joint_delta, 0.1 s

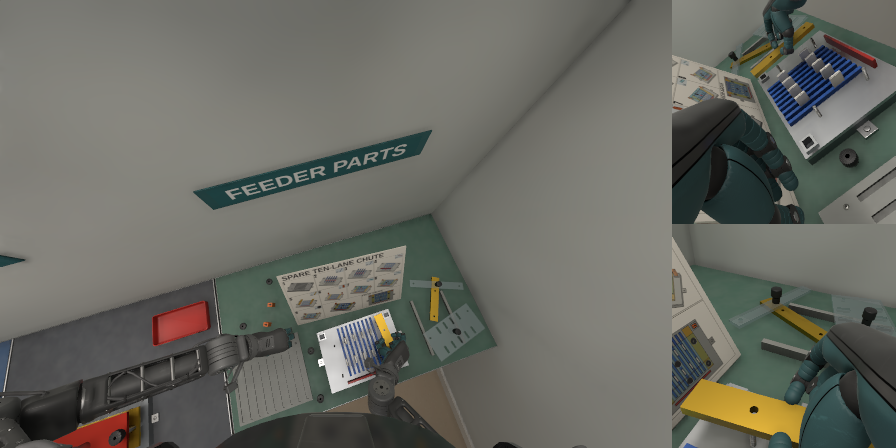R joints -41 16 -38 91 108 62 -20, 145 -183 65, 45 16 -88, 36 -93 2, 15, tips 16 25 108, 17 65 109, 6 45 63, -10 43 56. L joints -5 66 -71 117 26 -17 -14, 131 179 137, 0 0 -100, -21 98 0, 13, tips 15 -33 124, 21 -61 125, 4 -60 125, -13 -61 122. Torso joints 735. Base. Head 0 69. Camera 216 0 993, 36 0 -93, 0 -100 0

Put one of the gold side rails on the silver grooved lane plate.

R512475500467494510521485t499505496i502489495m500500500r500500500 L500500500500500501500499t500500500i500500499m500500500r500500500 B500500500 E500499
